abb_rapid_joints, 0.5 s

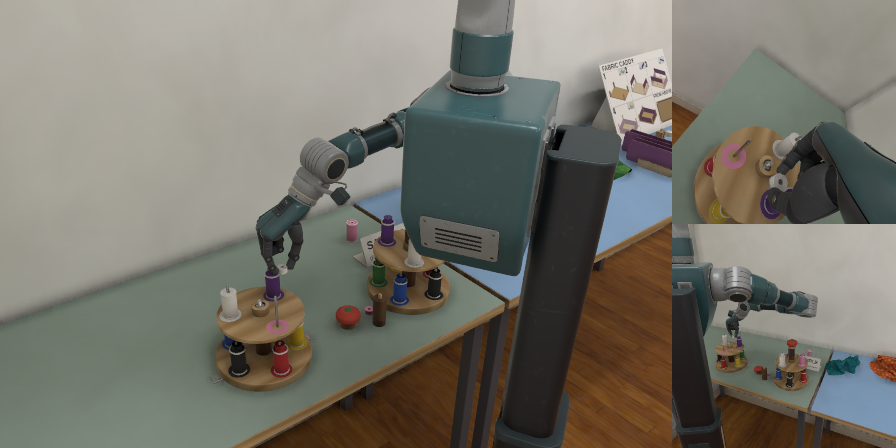R joints 46 59 -71 126 52 -51 15, 408 -80 217, -1 0 -100, 61 79 0, 8, tips 15 30 124, 16 61 126, 6 45 66, -10 42 58, -22 41 53. Torso joints 868. Base. Camera -110 793 885, 36 -79 -50, -91 -41 -1
MoveAbsJ [45.9,59.5,-71.2,126.3,52.2,-50.5,15.2], vmax, fine, tool0;
g_MoveTo 7.5;
Set_thumb [15.3,30.1,124.1];
Set_index [15.5,60.8,125.7];
Set_middle [6.5,44.6,65.7];
Set_ring [-10.5,42.3,58.4];
Set_little [-21.8,40.6,52.7];
Set_torso [868.3];
Set_base [0.0,0.0,0.0];

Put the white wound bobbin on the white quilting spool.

MoveAbsJ [54.9,43.8,-71.8,111.1,57.0,-55.7,12.8], vmax, fine, tool0;
g_MoveTo 0.0;
Set_thumb [16.3,38.2,122.1];
Set_index [16.6,52.8,123.7];
Set_middle [6.4,44.8,65.8];
Set_ring [-10.5,41.4,59.5];
Set_little [-20.9,40.4,53.8];
Set_base [0.0,0.2,0.0];
